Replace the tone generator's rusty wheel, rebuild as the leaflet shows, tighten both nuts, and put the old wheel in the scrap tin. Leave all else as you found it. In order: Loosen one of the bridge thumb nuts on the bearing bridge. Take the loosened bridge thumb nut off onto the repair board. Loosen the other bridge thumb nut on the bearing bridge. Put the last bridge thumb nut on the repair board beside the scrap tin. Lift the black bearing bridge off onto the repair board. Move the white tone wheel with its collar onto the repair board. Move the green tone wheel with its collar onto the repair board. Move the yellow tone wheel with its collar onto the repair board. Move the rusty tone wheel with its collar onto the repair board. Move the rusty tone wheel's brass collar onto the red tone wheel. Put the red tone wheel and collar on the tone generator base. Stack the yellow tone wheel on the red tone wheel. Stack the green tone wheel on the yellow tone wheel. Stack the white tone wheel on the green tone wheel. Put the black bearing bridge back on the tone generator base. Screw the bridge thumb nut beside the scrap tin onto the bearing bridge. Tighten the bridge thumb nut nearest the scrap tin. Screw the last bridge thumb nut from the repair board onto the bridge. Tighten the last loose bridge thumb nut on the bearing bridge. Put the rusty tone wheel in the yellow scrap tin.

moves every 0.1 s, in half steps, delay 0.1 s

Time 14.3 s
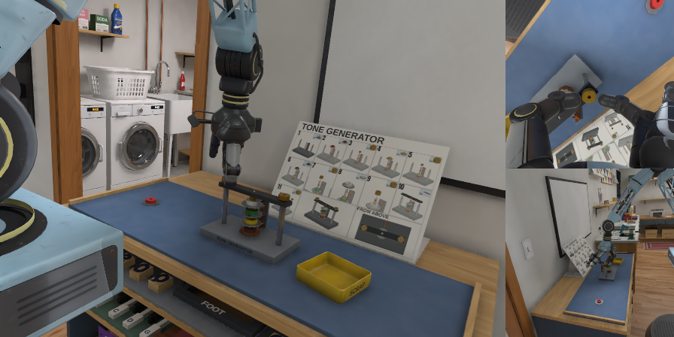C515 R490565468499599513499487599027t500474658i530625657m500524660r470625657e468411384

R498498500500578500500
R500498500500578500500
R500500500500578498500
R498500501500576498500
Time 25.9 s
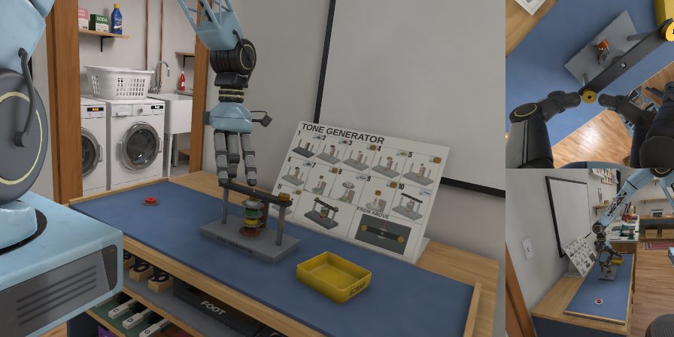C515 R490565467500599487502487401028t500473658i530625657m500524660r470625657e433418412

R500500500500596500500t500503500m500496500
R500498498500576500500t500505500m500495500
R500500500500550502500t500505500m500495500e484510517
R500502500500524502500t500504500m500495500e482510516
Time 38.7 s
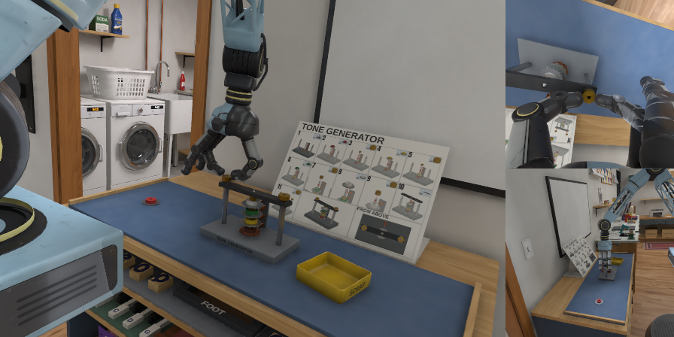C515 R490564468492600502404491526018t500477658i530596676m500518660r470594676e484417381

R500504502500400500500
R500504502498398500500
R500504502498398500500
R498504501498398501500
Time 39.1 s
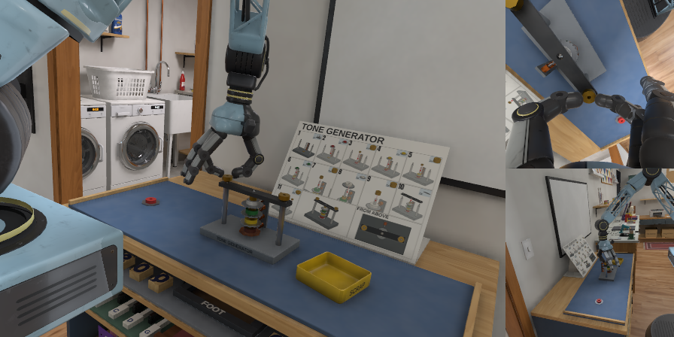C515 R490564468493600496413491451018t500477658i530596676m500518660r470594676e494423380

R498504500500396500500
R500504500500402500500
R498502500498416500500e536528497
R498500500498432500500
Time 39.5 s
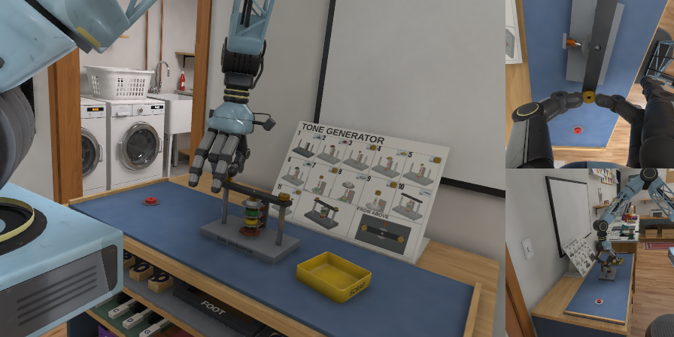C515 R490564467498600492468492406018t500477658i530596676m500518660r470594676e502428379

R498500500500444500500
R498500501500460500500
R500500500498480500500
hold
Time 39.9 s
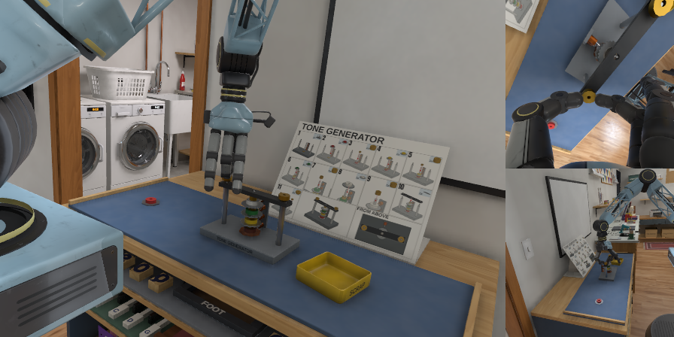C515 R490564467500600491499491400018t500477658i530596676m500518660r470594676e505431378

hold
hold
R498490500e506502493
R498476500e512504484
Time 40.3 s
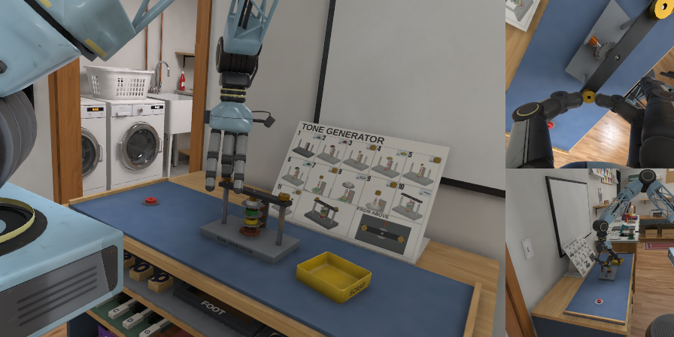C515 R490563467501600491499491400018t500477658i530596676m500518660r470594676e506431378

R500462500e514502479
R499456504500506502500
R492466515500536502500
R485482527500568500500
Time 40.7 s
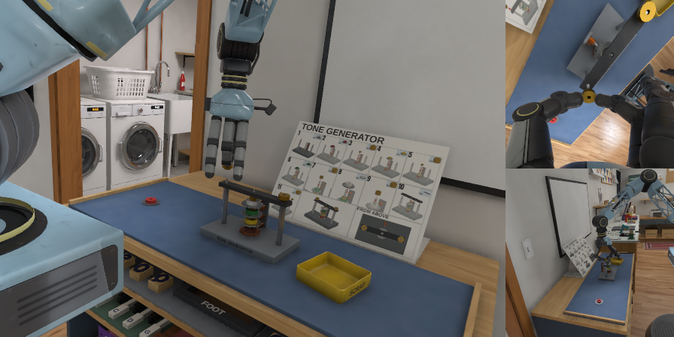C515 R489555469499600491487491401018t500477658i530596676m500518660r470594676e505429375

R482498533500586500500
R485508529502592500500
R487512526502594500500
R488514524500596500500
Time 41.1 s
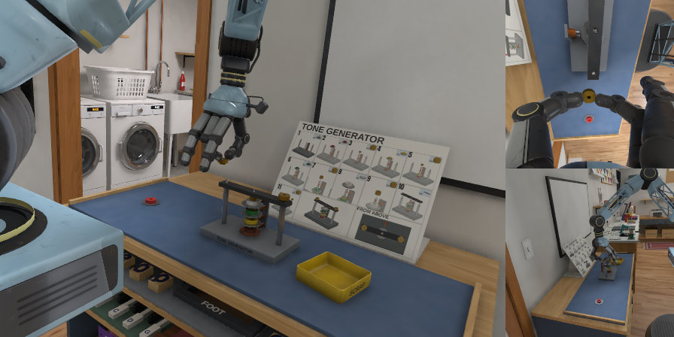C515 R485556475493600494427491432018t500477658i530596676m500518660r470594676e498426381

R488514522500596500500
R489514520502592500500
R489514518502590499500
R490516516500590500500
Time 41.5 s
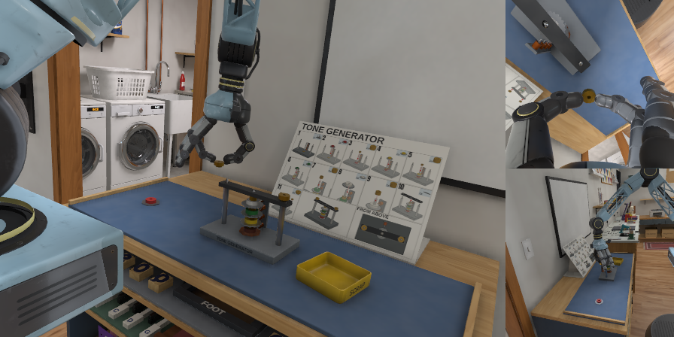C515 R483559480491600500400491497018t500477658i530596676m500518660r470594676e489422387

R490518516500590500500
R490520514502590500500
R491520512502588499500
R493520513500586498500
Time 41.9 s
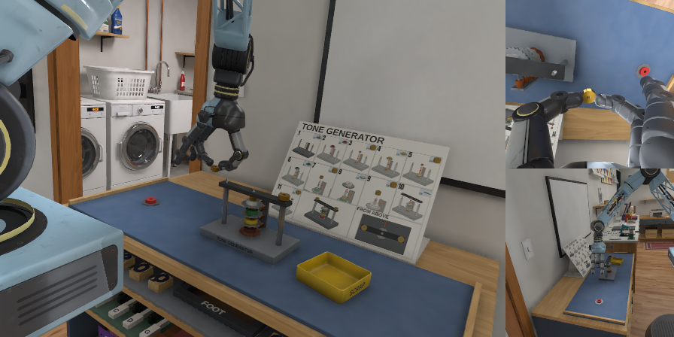C515 R481564484493600505421491561018t500477658i530596676m500518660r470594676e479419392

R491524510500584500500
R491526510502584500500
R494528509502584499500
R494532509500584498500
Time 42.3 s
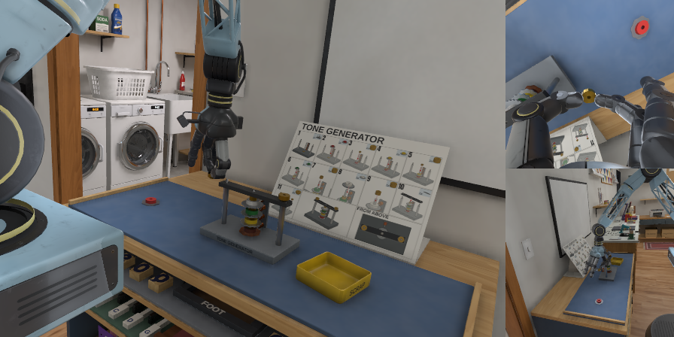C515 R479570486497600509475491596018t500477658i530596676m500518660r470594676e470419399

R496548507500564500500
R497566503500536500500
R500578500500516498500
R498582500
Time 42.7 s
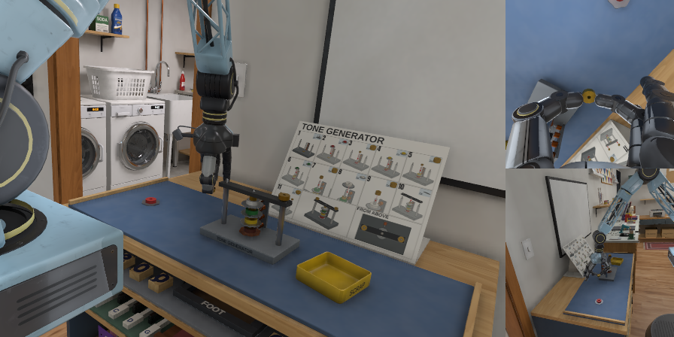C515 R479583487500600509508491599018t500477658i530596676m500518660r470594676e466424410

R498570500
R500552500t500506497
R500532500t500503499m500494497
R500518500t500499500m500500501
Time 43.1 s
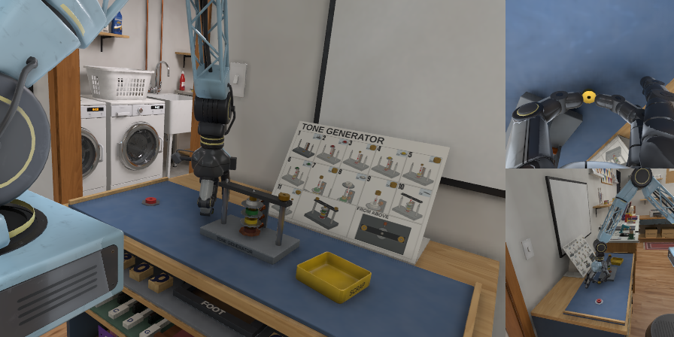C515 R479596487501600509508491599018t500477658i530596676m500518660r470594676e468430417

R500508498m500501500
R500502498500502500500t500499500
R500500500500504500500t500498500m500502500
R500500500t500498500m500502500
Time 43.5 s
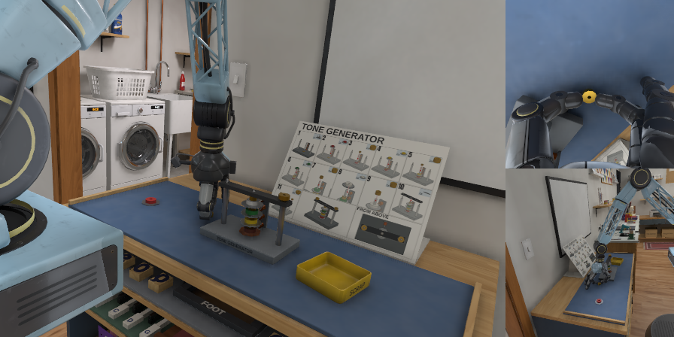C515 R479597487501600509510491599020t500476658i530596676m500519661r470594676e467431418

Rt500496500i500513493m500505500r500514493
Rt500497500i500520488r500517491
Rt500498500i500520487r500517490
Ri500513491r500516489
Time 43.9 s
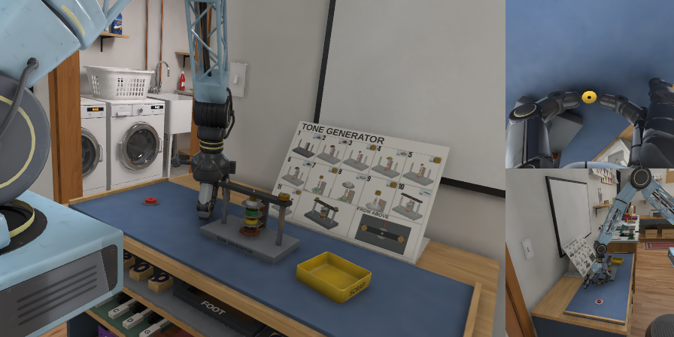C515 R479597487501600509510491599027t500473658i530614666m500524661r470610668e467431418

R500492500i500509492r500513490
R500482500i500506495r500509493
R500462500502500500500i500505496r500505496
R500440500t500501500
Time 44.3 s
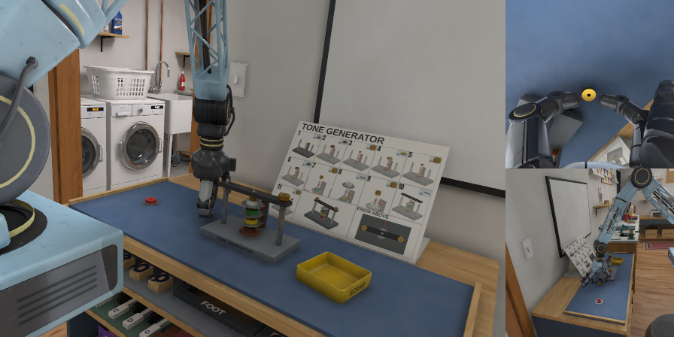C515 R479593487501600509510491599028t500472658i530622660m500524661r470624658e467428415

R503418497502510500500e488458448
R506406491500528500500
R514410485500554500500
R520422478500578500500r500501499
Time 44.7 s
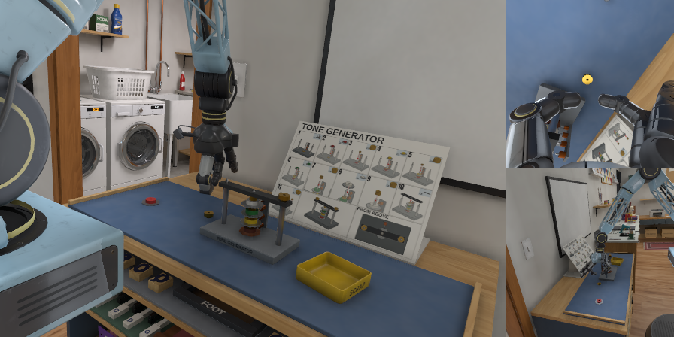C515 R481574485504599510531489594027t500473658i530623659m500524661r470624658e460418404

R527438474500592500500
R532452469500596500500
R535462466500596500500
R538472464500594500500r500502498
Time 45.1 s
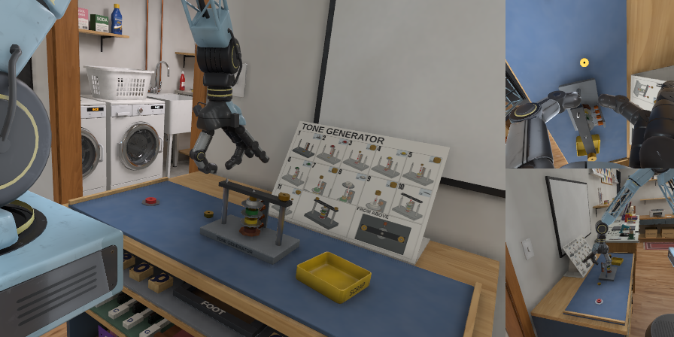C515 R487562479509599506586489550027t500473658i530623659m500524661r470623658e449412398

R538478464500594500500
R538484464498598500500
R540486463499600498500
R542488463499600498500
